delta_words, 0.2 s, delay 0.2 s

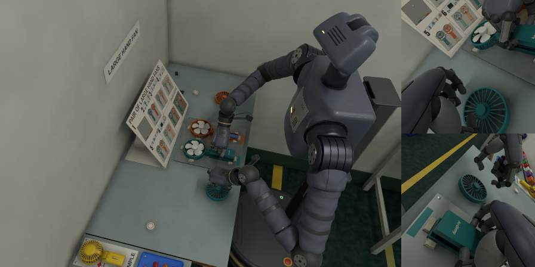R 163 1130 839, -1 100 -3, -22 -3 -98, 22, tips 17 21 107, 17 71 108, 6 45 63, -10 43 56, -22 41 51. L 139 1107 665, -3 100 2, 82 4 -57, 23, tips 17 -20 107, 16 -74 108, 7 -44 74, -10 -40 66, -22 -39 60. Base. Camera 1169, 4 76 64, 100 -6 0

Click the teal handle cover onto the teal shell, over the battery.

R right 1 down 4 away 1 tipaway 0 close 15t501515495i503486495m500500500r500500500l501499501 L right 0 close 5t500497499i501504499m500500499r500500500l501500499
